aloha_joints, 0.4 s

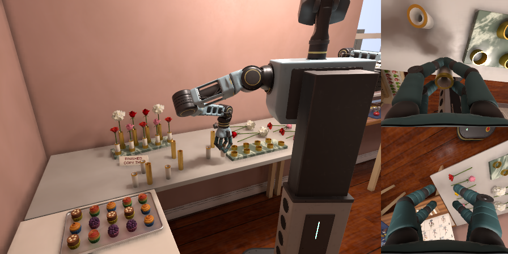R joints 105 65 -99 87 -84 95 111, 501 -388 1136, 0 0 -100, 0 100 0, 32, tips 19 -24 131, 19 24 131, -19 24 131, -19 -24 131. L joints -17 73 -19 130 -127 74 -15, 289 307 884, 0 0 -100, 49 -87 0, 0, tips 20 2 129, 19 -4 130, -19 -3 130, -19 3 129. Torso joints 809. Base. Camera -831 439 1442, 93 4 -35, 3 -100 -3
[-0.304, 1.277, -0.336, 2.262, -2.225, 1.296, -0.263, 0.00, 0.020, 0.002, 0.129, 0.019, -0.004, 0.130, -0.019, -0.003, 0.130, -0.019, 0.003, 0.129, 1.830, 1.135, -1.729, 1.514, -1.468, 1.654, 1.945, 0.29, 0.019, -0.024, 0.131, 0.019, 0.024, 0.131, -0.019, 0.024, 0.131, -0.019, -0.024, 0.131, 0.809, 0.000, 0.000, 0.000]

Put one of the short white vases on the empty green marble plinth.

[0.257, 0.820, -0.640, 2.108, -2.324, 1.727, -0.478, 0.00, 0.019, -0.004, 0.127, 0.019, 0.007, 0.125, -0.019, 0.007, 0.125, -0.019, -0.007, 0.124, 1.830, 1.136, -1.729, 1.514, -1.467, 1.654, 1.945, 0.29, 0.019, -0.023, 0.131, 0.019, 0.024, 0.131, -0.019, 0.024, 0.131, -0.019, -0.024, 0.131, 0.809, 0.000, 0.000, 0.000]
